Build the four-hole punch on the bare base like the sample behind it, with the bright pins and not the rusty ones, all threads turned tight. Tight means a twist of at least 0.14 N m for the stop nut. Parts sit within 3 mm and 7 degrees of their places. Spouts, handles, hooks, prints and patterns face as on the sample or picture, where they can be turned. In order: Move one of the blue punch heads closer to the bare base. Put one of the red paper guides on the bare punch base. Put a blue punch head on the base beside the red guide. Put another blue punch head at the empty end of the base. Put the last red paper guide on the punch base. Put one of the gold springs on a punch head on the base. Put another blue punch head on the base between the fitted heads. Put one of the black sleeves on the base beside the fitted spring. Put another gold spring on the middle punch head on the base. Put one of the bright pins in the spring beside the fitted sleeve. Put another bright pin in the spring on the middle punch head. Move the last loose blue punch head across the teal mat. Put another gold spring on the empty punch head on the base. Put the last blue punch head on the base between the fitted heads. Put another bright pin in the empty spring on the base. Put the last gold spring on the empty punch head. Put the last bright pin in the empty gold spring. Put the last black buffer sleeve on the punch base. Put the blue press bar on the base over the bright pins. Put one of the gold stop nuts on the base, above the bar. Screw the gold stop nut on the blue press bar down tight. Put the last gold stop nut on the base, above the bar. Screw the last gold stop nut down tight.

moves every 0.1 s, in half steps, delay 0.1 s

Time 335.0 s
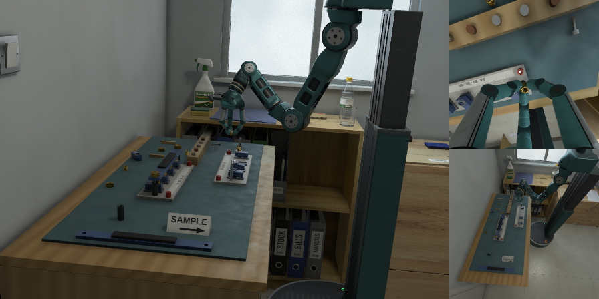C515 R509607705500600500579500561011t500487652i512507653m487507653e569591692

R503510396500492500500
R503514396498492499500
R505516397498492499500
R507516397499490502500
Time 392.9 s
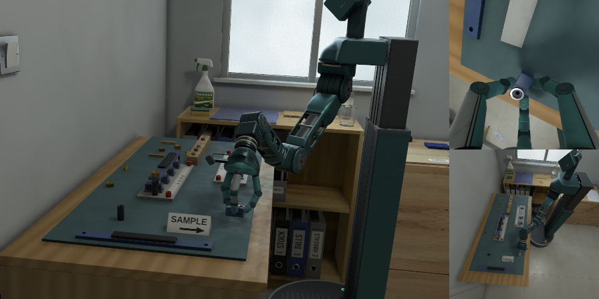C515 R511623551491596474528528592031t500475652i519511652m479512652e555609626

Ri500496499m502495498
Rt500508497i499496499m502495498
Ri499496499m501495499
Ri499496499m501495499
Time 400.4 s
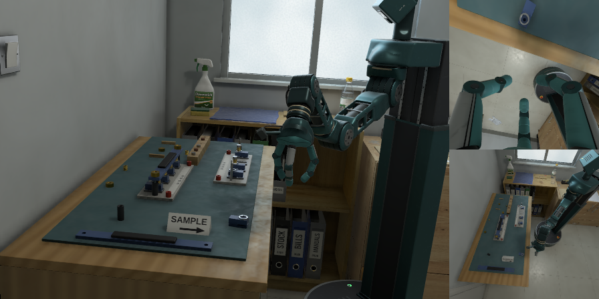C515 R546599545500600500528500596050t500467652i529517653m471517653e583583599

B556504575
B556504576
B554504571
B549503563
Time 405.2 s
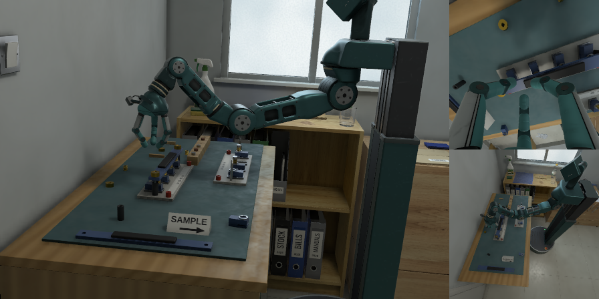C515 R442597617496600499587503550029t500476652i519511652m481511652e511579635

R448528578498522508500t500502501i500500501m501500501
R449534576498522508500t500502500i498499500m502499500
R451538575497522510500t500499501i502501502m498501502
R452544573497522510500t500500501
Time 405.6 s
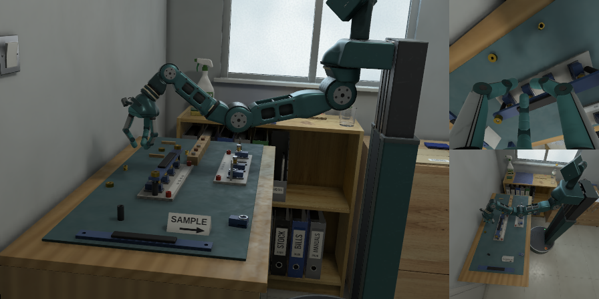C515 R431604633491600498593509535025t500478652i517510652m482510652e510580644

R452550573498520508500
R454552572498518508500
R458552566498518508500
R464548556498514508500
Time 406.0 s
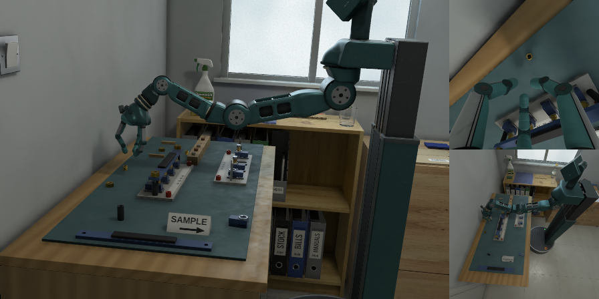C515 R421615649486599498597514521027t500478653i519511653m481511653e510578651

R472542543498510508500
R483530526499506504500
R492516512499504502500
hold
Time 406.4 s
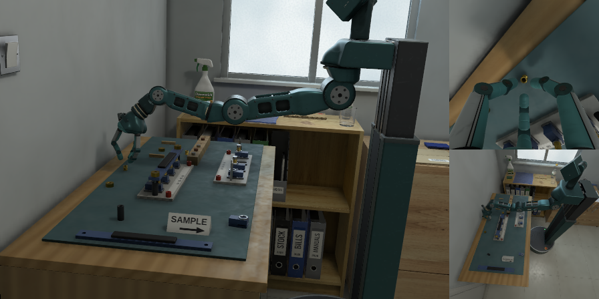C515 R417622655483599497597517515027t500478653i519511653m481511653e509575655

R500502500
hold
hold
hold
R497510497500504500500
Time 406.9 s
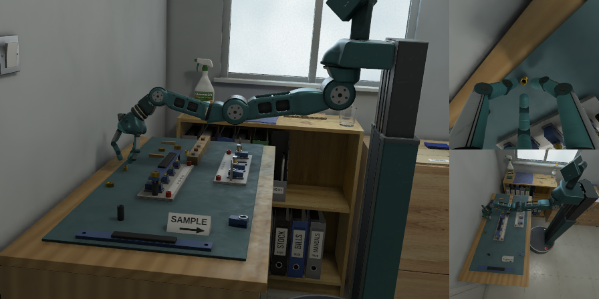C515 R417622655483598497597517515027t500478653i519511653m481511653e509575655

R494520494500508500500
R493530496
R496532499502504501500
R500524500
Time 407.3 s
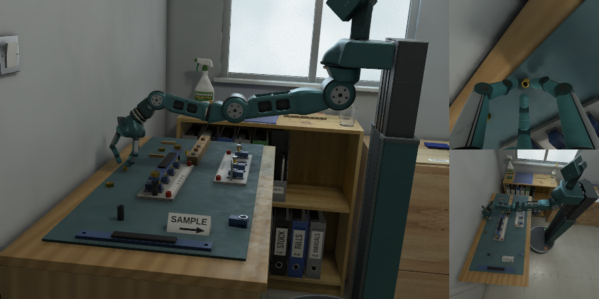C515 R416627655483599498598517511027t500478653i519511653m481511653e509574654

R500514500
hold
R500502500
hold
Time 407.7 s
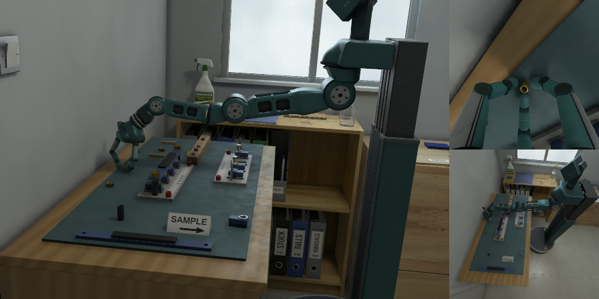C515 R416629655483598499598517511027t500478653i519511653m481511653e509574653

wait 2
Rt500506500i495497500m505497500
R499500502
Rt500507500i495497500
Rt500507499i495497499m505497499
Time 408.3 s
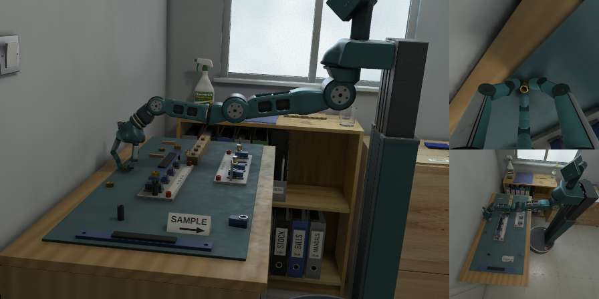C515 R416629655483598499598517511016t500484653i514508653m485509653e509574653

Rt500506500i495497500m505497500
Rt500501500i499500500
Rt500504498i495497498m504498498
Rt500505497i495497497m504498497
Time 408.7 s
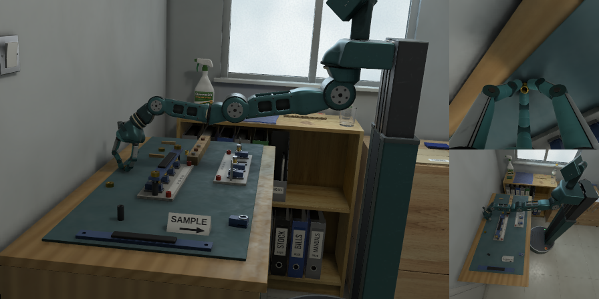C515 R416629655483598499598517511012t500487654i513508654m487507653e509574653

R500500500
R500496500t500504498i495497497
R502484501
R504468499
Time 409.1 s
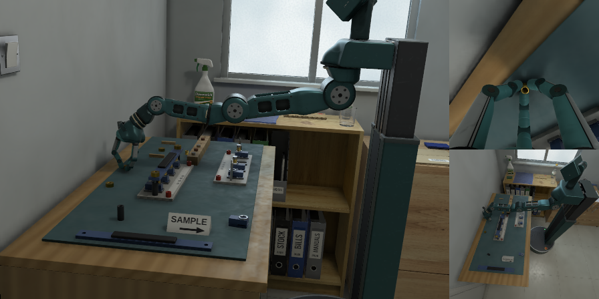C515 R416629655483598499598517511012t500488653i513508653m487507652e509574653

R513456500499498497500
R528446498499496496500
R547440498502492494500
R564442497502490492500
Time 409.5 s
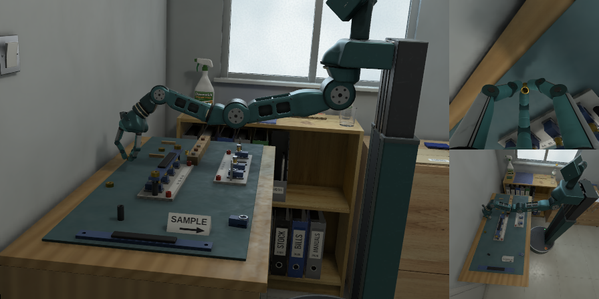C515 R422617655485599498598515514012t500488653i513508653m487507652e511581654

R574442498503488490500
R578446497502488488500
R581450496502488486500
R585456497502488486500
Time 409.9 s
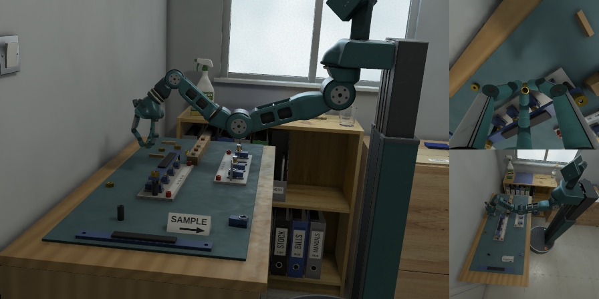C515 R438605654491600499597509522012t500488653i513508653m487507652e513588654

R581462496502488488500
R572470498502488488500
R553480498501490490500
R532488499
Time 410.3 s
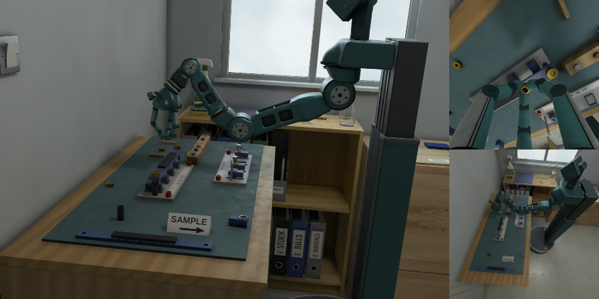C515 R454599653498600500595502530012t500488653i513508653m487507652e515591655

R513494498499498496500
R504498499
hold
hold
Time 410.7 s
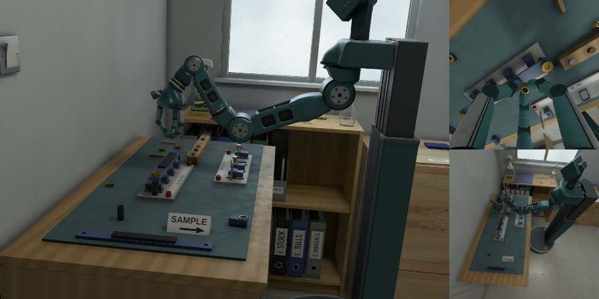C515 R455598653500600500595500531012t500488653i513508653m487507652e515591655

Rt500503498m504499498
R500500500m504499498
Rm504499498
Rt500503499m504499498e504498499
R500502500m504499498
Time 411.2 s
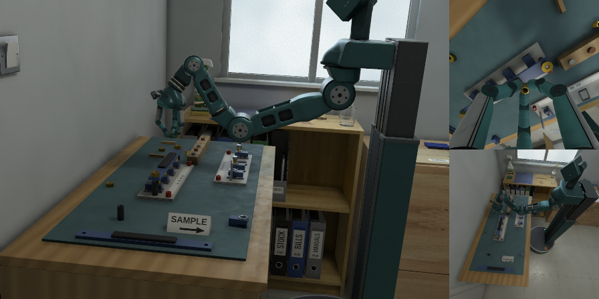C515 R455598653500600500595500531012t500488652i513508653m487507652e515591655

Rm504499498e508496500
Rm504499499e509494499
Rm504499499e511492499
Rm504499499e511492499
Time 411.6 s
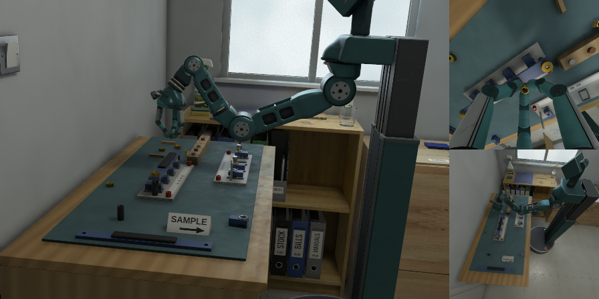C515 R455598653500600500595500531012t500487653i513508653m487507652e517589655

Rm504499498e513490500
Rm504499498e515488498
Ri494497497m504499498e517486499
Rm504500499e517484499
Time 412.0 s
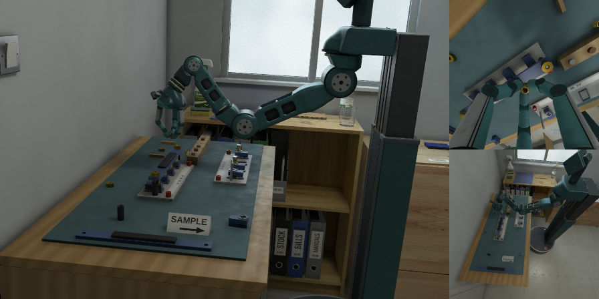C515 R455598653500600500595500531012t500487653i513508653m487507652e519586655

Rm504500499e517484499
Rm504500498e517484499
Rm504499498e517482499
Rm504499498e517482499
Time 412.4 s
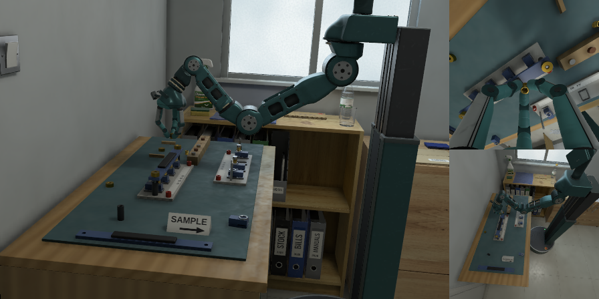C515 R455598653500600500595500531012t500487653i513507653m487507652e523583654

Rm504500499e517482499
Rm504500499e515482498
Rm504500499e515480498
Rm504499498e515480498
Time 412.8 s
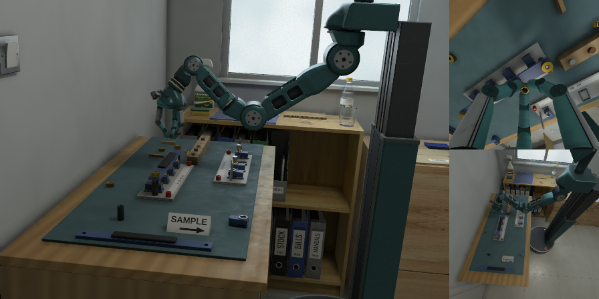C515 R455598653500600500595500531012t500487653i513507653m487507652e525579654

Rm504499498e515478498
Rm504499498e515478498
R500498500m504500499e515478498
Rm504500499e513482500
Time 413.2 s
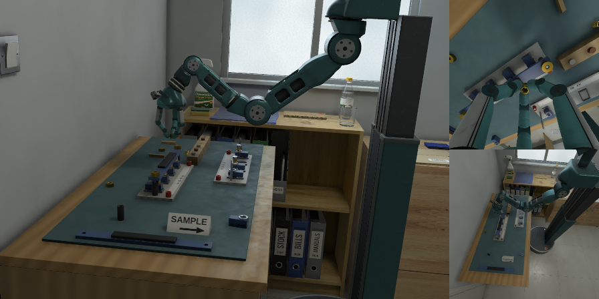C515 R455598653500600500595500531012t500487653i513507653m487507652e529573654

Rm504500499e509486499
Rm504499498e506490500
R500498500m504499498e504492499
Rm504500498e504494499
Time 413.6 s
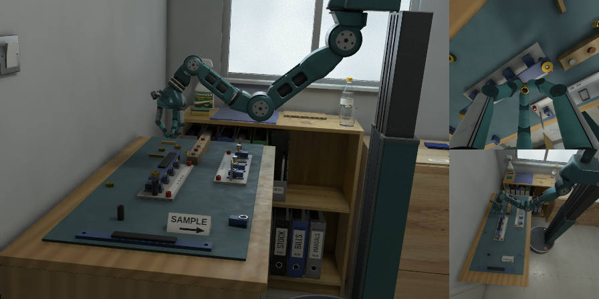C515 R455598653500600500595500531012t500487653i513507653m487507652e531571654

Rm504500499
Rm504500499
Rm504500499
Rm504500498
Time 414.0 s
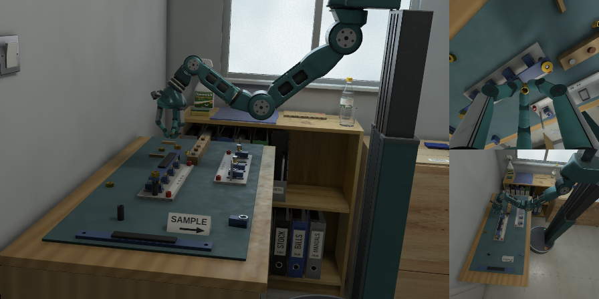C515 R455598653500600500595500531012t500487653i513507653m487507652e531570654

Rm504500498
Rm504500498
R500496500m504500499
R503490499m504500499
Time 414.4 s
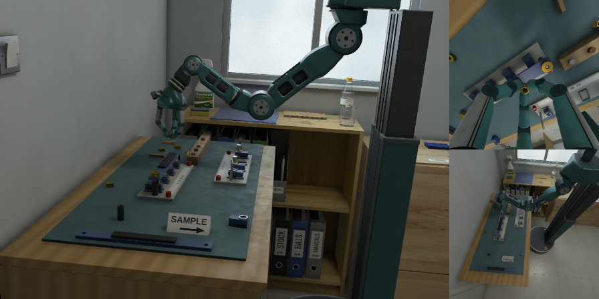C515 R455598653500600500595500531012t500487653i513507653m487507652e531570654

R511482497500498500500m504500499
R525478493499496502500m504500498
R548486486499492504500m504500498
R569496480497490503500m504500499
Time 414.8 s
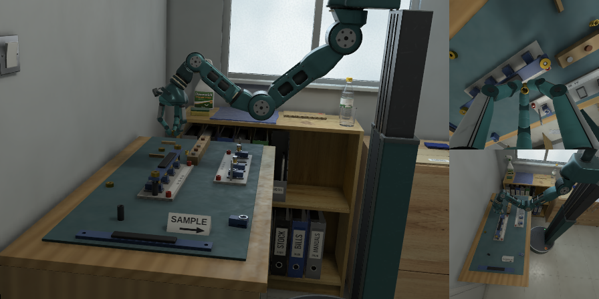C515 R459595652499600500594501533012t500487653i513507653m487507652e534573653

R583508476497488501500m504500499
R587518475497488501500m504500499
R589526476499486504500m504500499
R589532476499484504500m504500499
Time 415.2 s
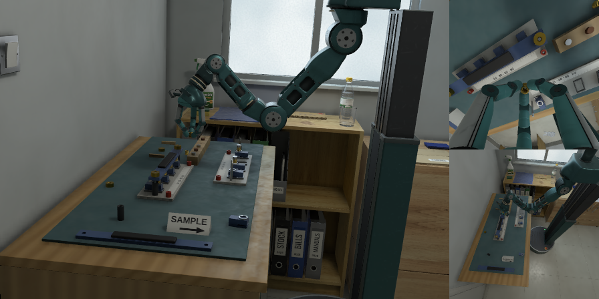C515 R477597647496600498591505541012t500487653i513507653m487507652e548584652

R587538475497484503500m504500498
R585540476497486501500m504500498
R582544480497486501500m504500498
R577548482499486504500m504500499
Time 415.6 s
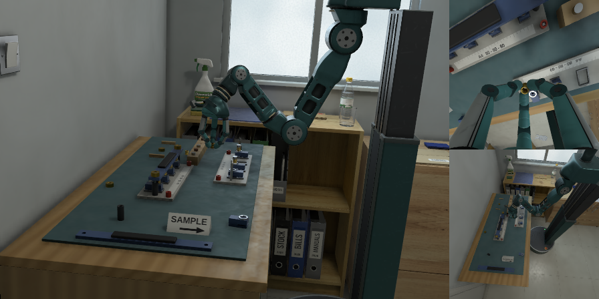C515 R495605642493600496586508551012t500487653i513507653m487507652e566593650

R564548484499488502500m504500499
R546544487499490502500m504500499
R525532493m504500499
R511518497m504500499
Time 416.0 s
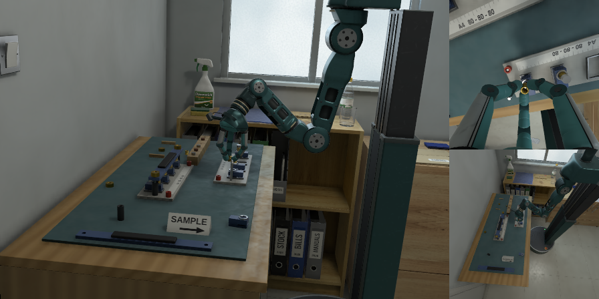C515 R507614639491600495581510557012t500487653i513507653m487507652e580596649

Rm504500498
R498502499m504500498
Rm504500498
Rm504500499
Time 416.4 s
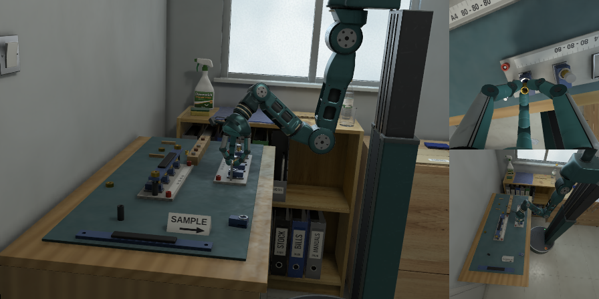C515 R508616639492600495581510558012t500487653i513507653m487507652e583596649

Rm504500499
Rm504500499
Rm504500499
Rm504500499
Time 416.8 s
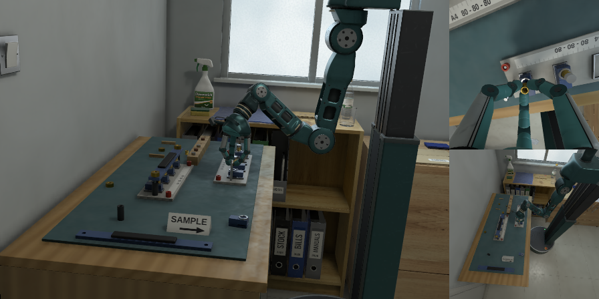C515 R508616639492600495581510558012t500487653i513507653m487507652e583596649

Rm504500498
R502504501m504500498
R503508503498500499500m504500498
R503512503m504500499
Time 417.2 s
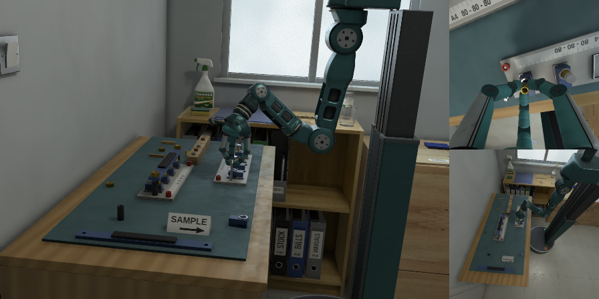C515 R508617639492600495581510558012t500487653i513507653m487507652e583597649

R502516501m504500499
R501516498m504500499
R501514498m504500499
R500508500m504500499
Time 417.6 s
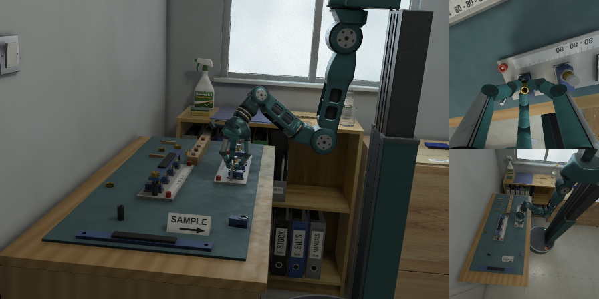C515 R509620639492599494581510558012t500487653i513507653m487507652e585597649

Rt500503499m504500499
Rm504500499
Rm503500499
Rm503500499
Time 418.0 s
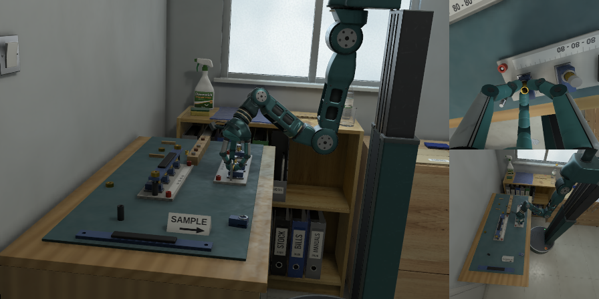C515 R509620639492599494581510558012t500487653i513507653m487507652e585597649

Rm503500499
Rm503500499
Rm503500499
Ri495497498m503500500
Rt500501500i498499499m501500500
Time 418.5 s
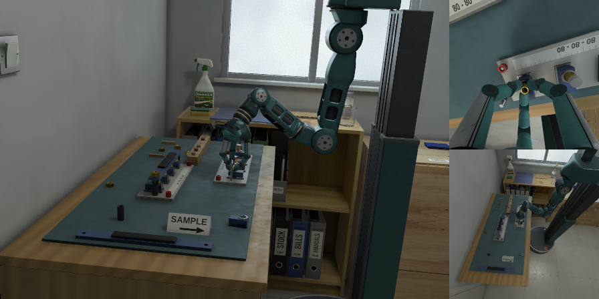C515 R509620639492599494581510558012t500487653i513507653m487507652e585597649

R499500502t500499500i501500500m499500500
Rt500499500m499501500
R500498500t500498500i501501500m498501500
R500492500t500497500i502501500m498501500
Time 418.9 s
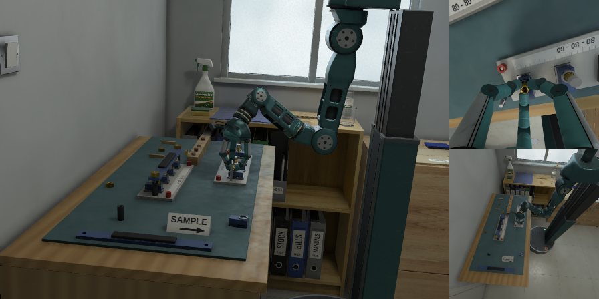C515 R508620639492599494581510558014t500486653i514508653m486508652e585597649

R500486500t500494500i504503500m495503500
R499472497500498500500t500489499i509505499m491505500
R498456493500494500500t500485499i512507499m487508500
R492448479501482503500t500487500i511506500m488507501
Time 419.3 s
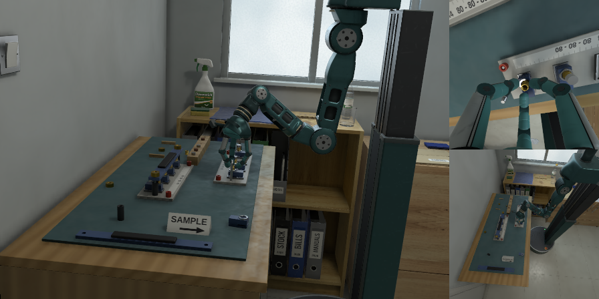C515 R509616638492599494580510559030t500477653i520511652m480512652e581596649

R485448462503468503500t500492500m493504501
R477462440505450506500m498501500
R472480422506436508500
R475498413506430508500
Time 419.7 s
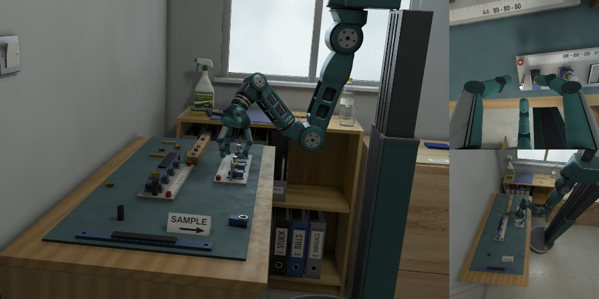C515 R505606629490599494560511579050t500467653i528516653m471517653e570594647

R479506407505430510500
R484508403505428510500
R489510400505428510500
R494510398505428510500
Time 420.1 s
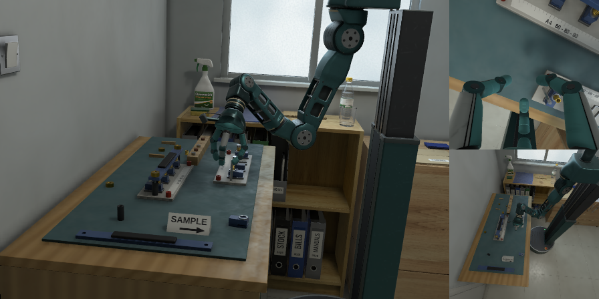C515 R500607608486599493510508599050t500466653i529516653m472516652e561591640

R501512398505428510500
R508512395503430509500
R512514395503430509500
R518516395503430509500
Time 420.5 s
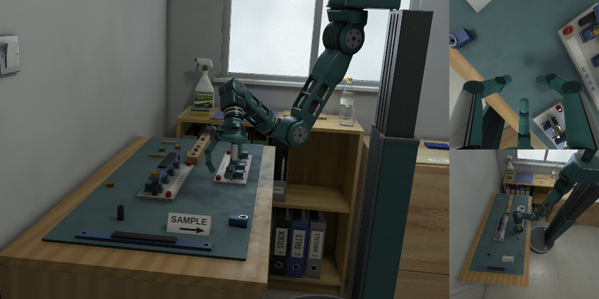C515 R501610586484598489458503591050t500466653i529516653m472516652e555586630

R524518396503432509500
R530520398503432511500
R534522399503434509500
R535524408509442505500
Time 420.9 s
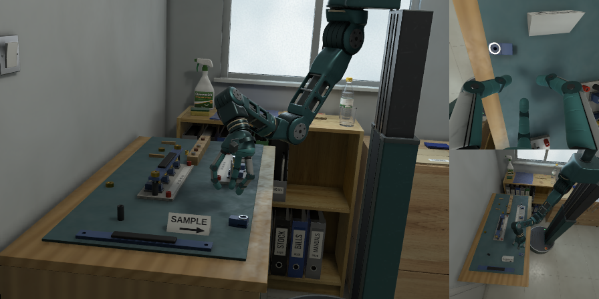C515 R506614563483597484419496558050t500466653i529516653m472516652e552580617

R531524422513450498500
R522522444519464487500
R512520468525480481500
R504514487520492483500
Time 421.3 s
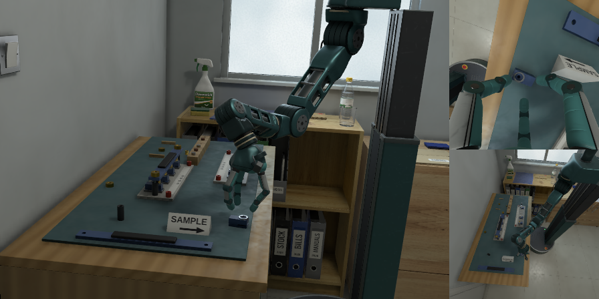C515 R512619548492599491404495529050t500466653i529516653m472516652e546567602

R501506498512498489500
R501502503506500494500
hold
hold
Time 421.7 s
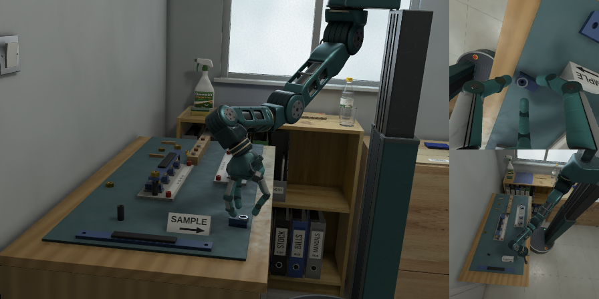C515 R513621548500600500404500526050t500466653i529516653m472516652e543560599

hold
R499510502
R499522502
R501530503
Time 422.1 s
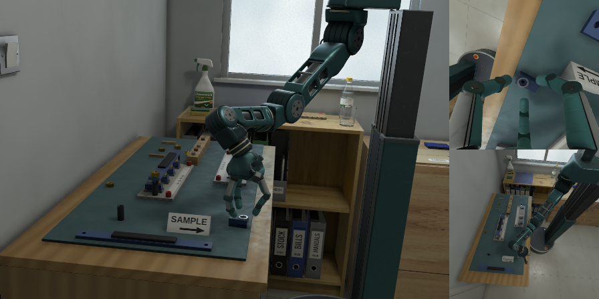C515 R513622548500600500404500527050t500466653i529516653m472516652e543560599

R499532502
R500524500
R500512500
R500506500
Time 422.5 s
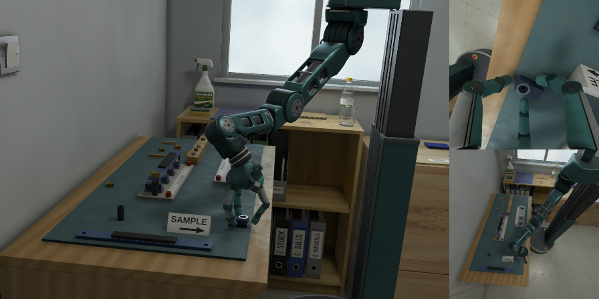C515 R513628548500600500404500527050t500466653i529516653m472516652e542560599

hold
hold
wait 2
R501500498
hold
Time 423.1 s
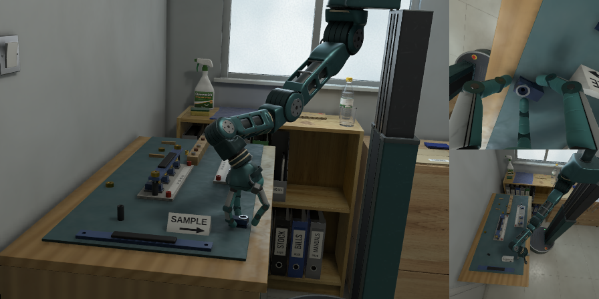C515 R513629548500600500404500527050t500466653i529516653m472516652e542559598

R499500497
hold
hold
R500498500
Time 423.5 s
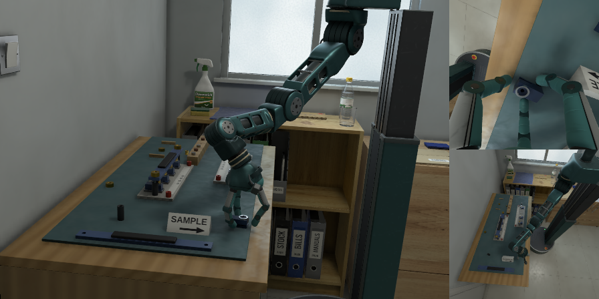C515 R513629548500600500404500527050t500466653i529516653m472516652e542559598

hold
Rt500503500i497499500m502499500
Rt500505500i496497500m504498500
Rt500505500
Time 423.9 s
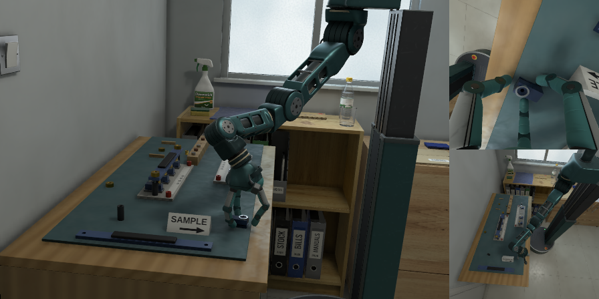C515 R513628548500600500404500527047t500468653i528516653m472516652e542559598

Rt500505500i495497500m504498500
Rt500505500i496497500m504498500
Rt500505500i495497500m504498500
Rt500505500i495497500m504498500
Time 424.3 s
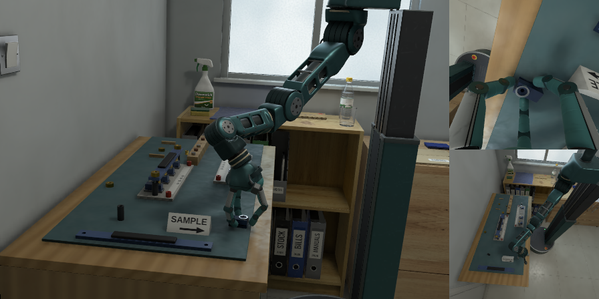C515 R513628548500600500404500527035t500475653i522513653m477513652e542559598

Rt500505500i495497500m504498500
Rt500501500i495497500m504498500
Rt500500499i500500499m504498500
Rt500504499i496498498m502499499
